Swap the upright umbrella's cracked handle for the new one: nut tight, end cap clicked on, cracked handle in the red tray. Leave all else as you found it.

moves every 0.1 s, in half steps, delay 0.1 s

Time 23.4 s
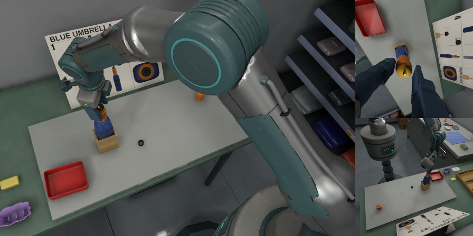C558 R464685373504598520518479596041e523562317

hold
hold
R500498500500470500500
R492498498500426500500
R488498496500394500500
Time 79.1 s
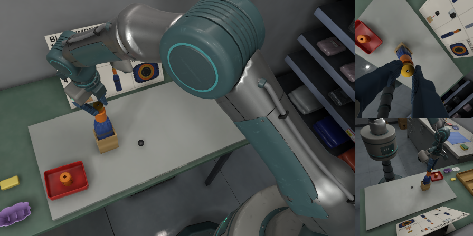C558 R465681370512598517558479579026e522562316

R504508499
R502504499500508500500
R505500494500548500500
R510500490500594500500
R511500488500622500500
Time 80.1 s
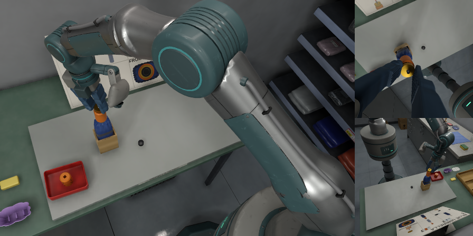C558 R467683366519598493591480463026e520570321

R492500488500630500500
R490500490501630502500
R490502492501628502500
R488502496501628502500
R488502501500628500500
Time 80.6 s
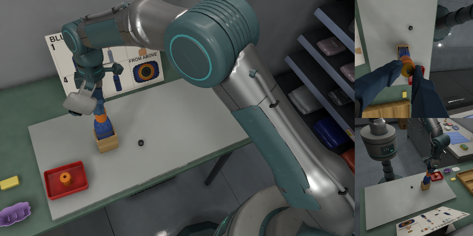C558 R463683363501598479506479402026e523569325

R488502504501630502500
R490502507501630502500
R493502507503628501500
R495502511502628499500
R496502512502626499500
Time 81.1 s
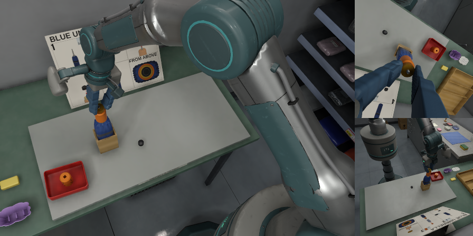C558 R460682365481598490415479452026e528562323

R502502513502620499500
R504500512502612499500
R507500510502608499500
R508500509502604499500
R510500508501604497500
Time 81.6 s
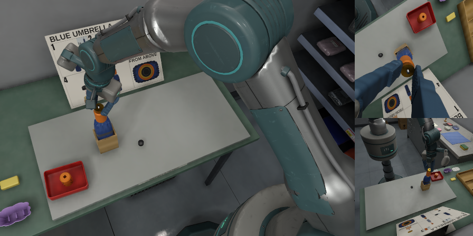C558 R460683369481598510414478547026e529557318

R512500506501604497500
R513500505501606497500
R515500504501610497500
R517500503501616497500
R514500500502592499500
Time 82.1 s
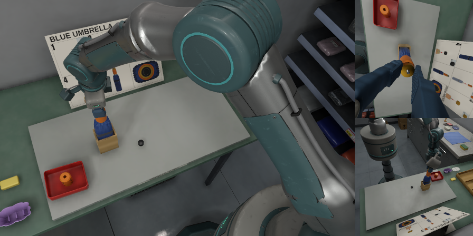C558 R463683371496598520487479597026e525558315

R509500499502548499500
hold
hold
R503500501500500500515
hold
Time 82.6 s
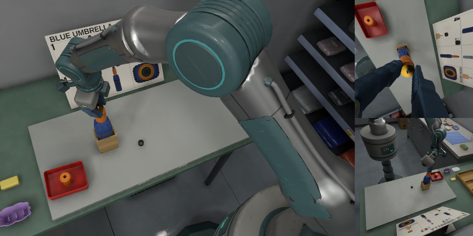C558 R464683371503598521517479596026e523560315

hold
hold
R503498498
R498498501500470500500
R492500506500424500500
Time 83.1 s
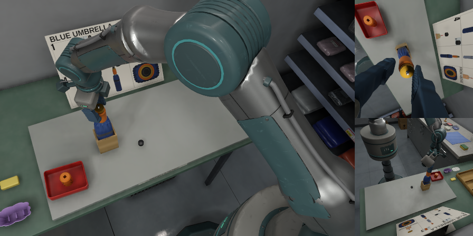C558 R464683371503598521516479596041e523561315

R487500506500392500500
R486500500500388500500
R485498493498392501500
R488498486498394501500
R490496485498394501500
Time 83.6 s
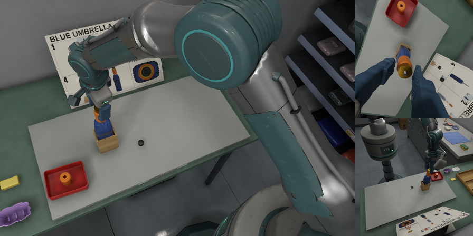C558 R460684371487598515435479573041e526559317

R493496483498392501500
R496498481498392501500
R501498480498390501500
R504498478498382501500
R509498477498376501500
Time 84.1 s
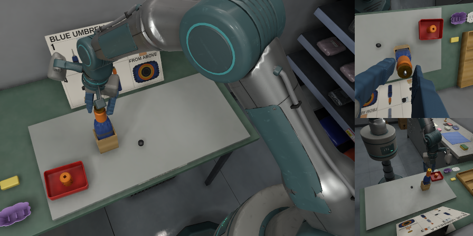C558 R458684367480598498403480490041e528560320

R512498479498372501500
R517498483498372501500
R521498485497372499500
R525498490497372499500
R525498495497372499500
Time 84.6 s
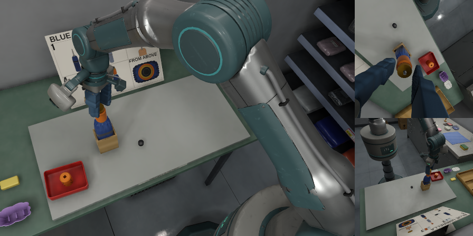C558 R461684362493598481467480408041e526565324

R524496500497372499500
R524498503499372498500
R523498509500374500500
R521498512500374500500
R517496517499372498500
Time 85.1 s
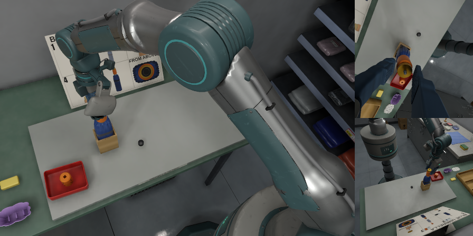C558 R467684363514598485568480430041e522569323

R512496521499372498500
R506498523500372500500
R501498523500374500500
R496498519501374502500
R491496518501372502500
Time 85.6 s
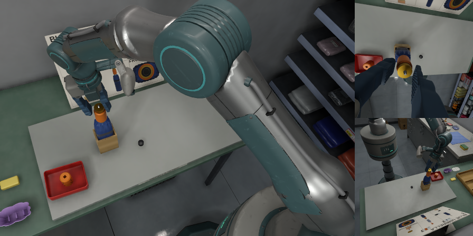C558 R468684369520598506593480531041e520568320

R490496514501390502500
R493496505502438499500
R496496498502480499460
hold
hold
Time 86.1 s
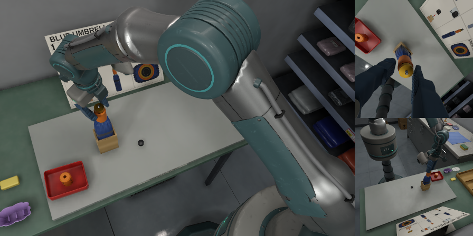C558 R466684371512598517557479579033e521564317

hold
R505498497501518502500
R509498492501564502500
R511498485500606500500
R510498483500626500500
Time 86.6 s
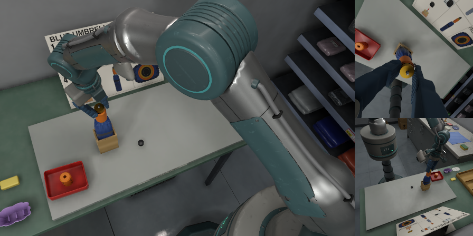C558 R467684370516598513577479560029e521565317

R508498483500628500500
R506498481500628500500
R502498482500628500500
R496498481500628500500
R493498483500628500500
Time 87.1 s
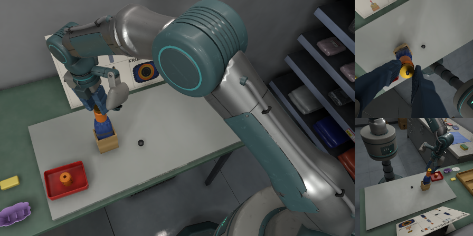C558 R467684365518598492588480456029e520570322

R490498485498626501500
R488498489498626501500
R485498493500628500500
R485498496500628500500
R486498500500628500500
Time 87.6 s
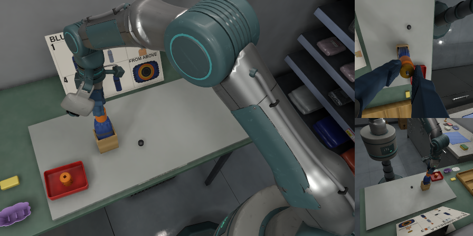C558 R463684363500598480499480402029e524569325

R486498505501628502500
R488500508501628502500
R491498511501626502500
R495498513500626500500
R497498514502624499500
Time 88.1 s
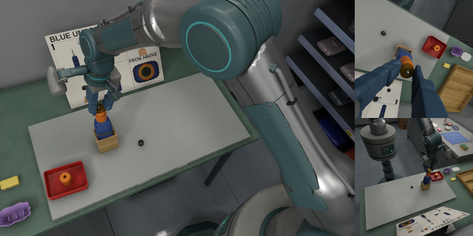C558 R459684366481598491412479458029e528562323

R500498514502618499500
R505498514502610499500
R506498513503604501500
R510498510503602498500
R511498509503602498500
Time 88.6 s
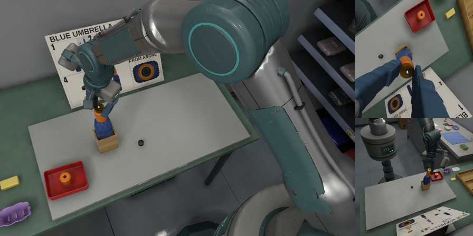C558 R460684369482598510417479551029e528558319

R513498508502604499500
R516498506502606499500
R517498503502612499500
R517498500502612499500
R513498498502578499500
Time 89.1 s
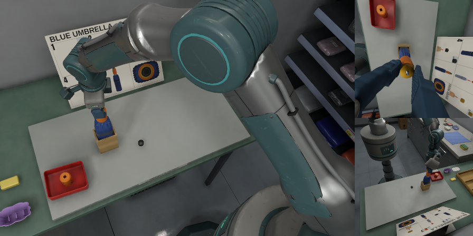C558 R463684371498598520493480598029e525559316

R509498499502534499500
R504498499
hold
hold
R503498501502500499512
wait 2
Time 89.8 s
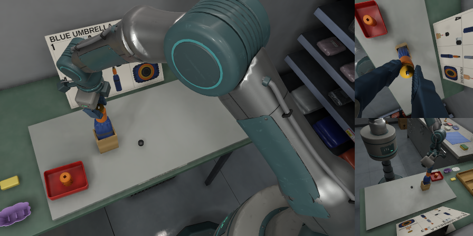C558 R464684371503598520517480596029e523561316

hold
hold
hold
R500498500500478500500
R492498503498434501500
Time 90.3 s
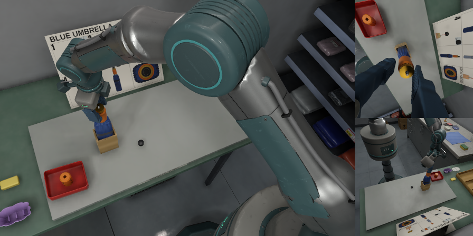C558 R464684371503598521517479596041e523561316

R486498505498398501500
R486498500498388501500
R484498494501390502500
R486496487499392503500
R490496485498394501500
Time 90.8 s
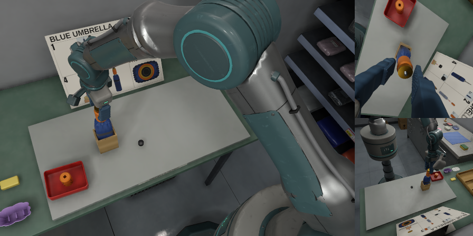C558 R460684371487598516437479575041e526559317

R493496483498394501500
R495498482498394501500
R498498480498390501500
R502498479498384501500
R507498475498376501500
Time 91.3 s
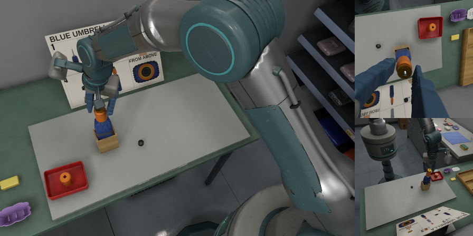C558 R458684367480598499402480494041e528560320

R512496479498372501500
R518498480498372501500
R521498485497372499500
R524498489497372499500
R524498493497372499500
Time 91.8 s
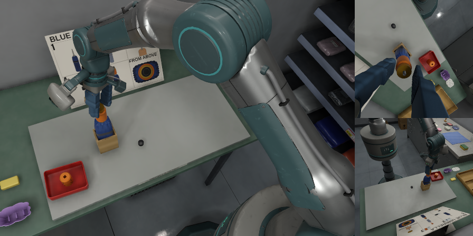C558 R461684362492598481463480409041e526565324

R525498497497372499500
R525498505499372498500
R523496509500374500500
R521498512500374500500
R519498516499372498500
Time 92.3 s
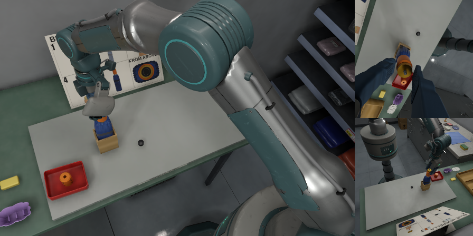C558 R467684363513598485565480427041e522570324

R514498520499372498500
R508496522500372500500
R503496522500374500500
R498496521500374500500
R491498518500372500500
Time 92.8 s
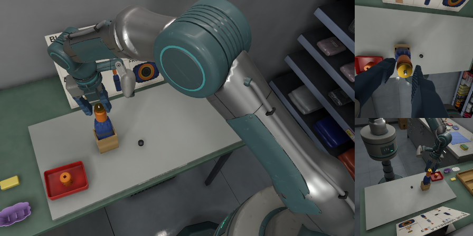C558 R469684369520598505594480527041e520568320

R489496515501384502500
R492498506501428502500
R497496499503472501460
R501498497
hold
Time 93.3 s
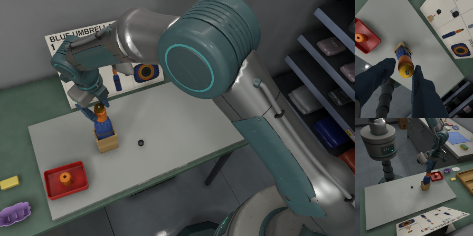C558 R466684371512598517557479579041e521564317

hold
hold
hold
R503496498500512500500
R507498493500554500500
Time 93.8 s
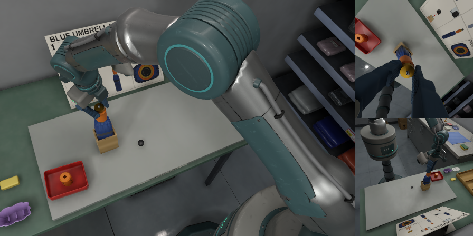C558 R466684371512598517558479579028e521564317

R511498488500600500500
R511498485500624500500
R508498483500628500500
R505498482502628499500
R502498482502628499500
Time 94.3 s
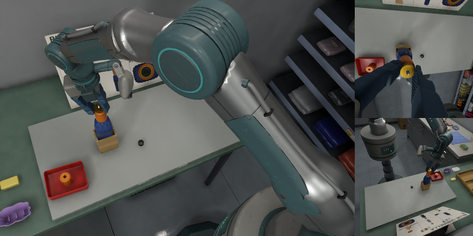C558 R467684367520598501598480503027e519569320

R498498482500628500500
R495498482500628500500
R493498486500628500500
R489498488500628500500
R487498492500628500500
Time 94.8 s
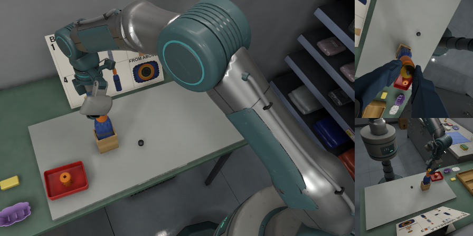C558 R465684364510598482545480413027e521571324

R487498495501628502500
R486498497501626502500
R487498502500626500500
R489498505500628500500
R491498508500628500500
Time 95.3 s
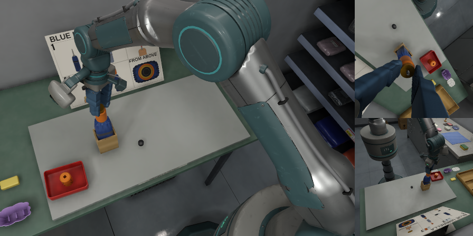C558 R461684364488598483442479421027e526565325

R494498512501628502500
R496498512503626501500
R501498512502618499500
R504498512502612499500
R505498511502606499500
